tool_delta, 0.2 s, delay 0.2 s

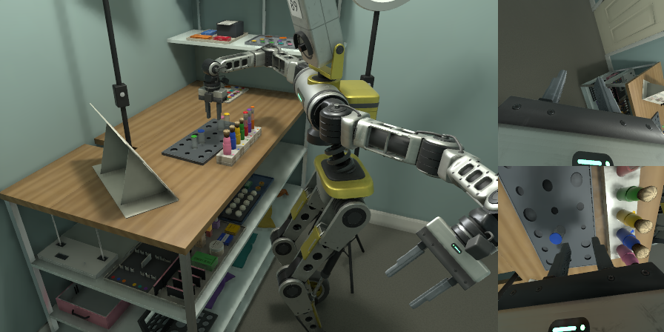R -151 656 1600, 0 100 0, 92 0 -39, 38. L 265 517 501, -71 70 -9, -50 -41 76, 50. Base. Camera 1606, 0 49 87, 100 0 0

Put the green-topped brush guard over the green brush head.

R449442537501500500500 L500500500 B500500500
